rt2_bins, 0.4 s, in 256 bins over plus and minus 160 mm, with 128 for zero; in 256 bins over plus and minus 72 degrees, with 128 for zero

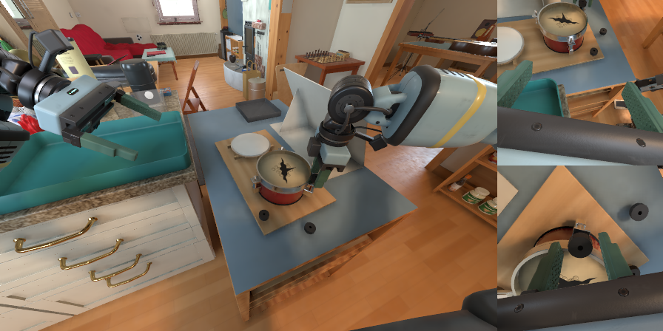R 501 -235 120, 0 1 -100, -97 25 0, 44. L 527 156 275, -6 -83 -56, -99 13 -10, 110. Base. Head -7 44. Camera 221 -11 454, 72 -9 -69, -13 -99 0

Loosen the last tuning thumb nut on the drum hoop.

0 128 128 127 128 127 128 255 128 128 128 128 128 128 0 128 128 128 128 128
